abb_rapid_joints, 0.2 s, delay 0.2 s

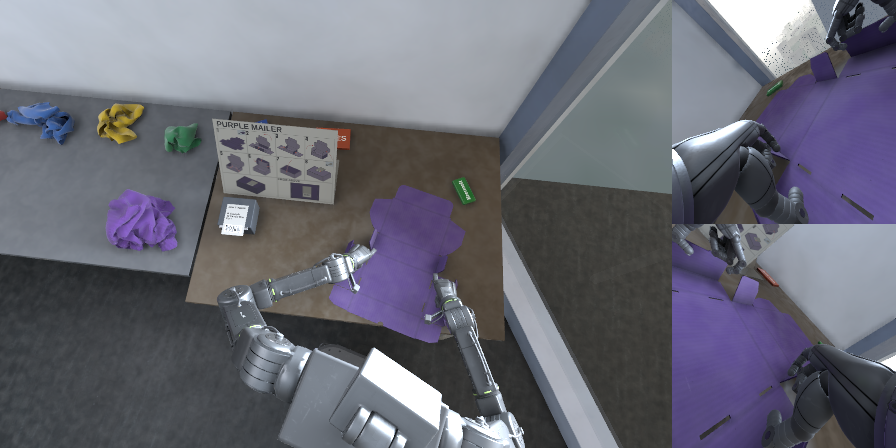R joints 6 32 -36 105 17 -48 17, 461 -128 66, 10 5 -99, 90 43 11, 31, tips 13 9 91, 13 69 91, 5 37 63, -8 34 56, -18 33 50. L joints 17 40 -51 104 16 -45 32, 466 126 69, 10 -4 -99, -90 43 -11, 34, tips 15 -7 91, 13 -70 92, 5 -37 62, -8 -34 56, -18 -33 50. Torso joints 842. Base. Camera 106 72 1374, 32 14 -94, 37 -93 -1
T_ROB_R: MoveAbsJ [6.0,31.6,-35.6,104.8,17.5,-48.3,16.9], vmax, fine, tool0;
T_ROB_R: g_MoveTo 31.2;
T_ROB_R: Set_thumb [13.4,9.2,90.8];
T_ROB_R: Set_index [12.7,69.4,91.5];
T_ROB_R: Set_middle [5.1,36.7,62.5];
T_ROB_R: Set_ring [-8.2,33.6,55.7];
T_ROB_R: Set_little [-18.1,33.2,50.1];
T_ROB_L: MoveAbsJ [16.9,39.8,-51.2,104.5,16.2,-45.4,32.2], vmax, fine, tool0;
T_ROB_L: g_MoveTo 33.6;
T_ROB_L: Set_thumb [14.9,-7.2,91.2];
T_ROB_L: Set_index [12.6,-70.3,92.2];
T_ROB_L: Set_middle [5.2,-36.6,62.5];
T_ROB_L: Set_ring [-8.3,-33.7,55.5];
T_ROB_L: Set_little [-17.5,-32.6,50.2];
Set_torso [841.6];
Set_base [0.0,0.0,0.0];

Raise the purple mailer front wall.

T_ROB_R: MoveAbsJ [-3.5,30.3,-37.7,117.8,6.9,-54.0,21.0], vmax, fine, tool0;
T_ROB_R: g_MoveTo 31.3;
T_ROB_R: Set_thumb [12.4,9.2,90.8];
T_ROB_R: Set_index [12.6,68.7,91.7];
T_ROB_R: Set_middle [5.1,36.7,62.6];
T_ROB_R: Set_ring [-8.3,34.4,54.9];
T_ROB_R: Set_little [-17.9,33.2,50.2];
T_ROB_L: MoveAbsJ [28.1,39.8,-58.5,104.2,32.8,-46.7,15.9], vmax, fine, tool0;
T_ROB_L: g_MoveTo 40.5;
T_ROB_L: Set_thumb [13.3,-3.2,97.0];
T_ROB_L: Set_index [12.6,-76.1,98.3];
T_ROB_L: Set_middle [5.2,-36.6,62.6];
T_ROB_L: Set_little [-17.3,-32.5,49.7];
Set_base [-0.1,0.0,0.0];
